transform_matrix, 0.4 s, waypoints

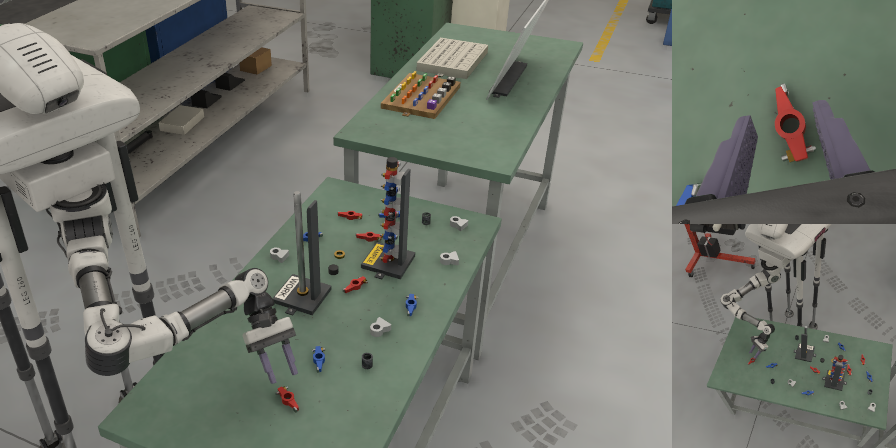R 728 180 75, 67 -18 -72, -25 -97 1, 44. Base. Camera 1702 -541 1354, -60 55 -58, 69 73 -2
matrix: 0.700 -0.252 0.668 0.728 -0.179 -0.968 -0.178 0.180 0.691 0.005 -0.723 0.075; gripper: 0.044
base: 0.000 0.000 0.000

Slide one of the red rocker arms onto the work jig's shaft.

matrix: 0.682 -0.285 0.674 0.745 -0.198 -0.959 -0.205 0.177 0.704 0.007 -0.710 0.025
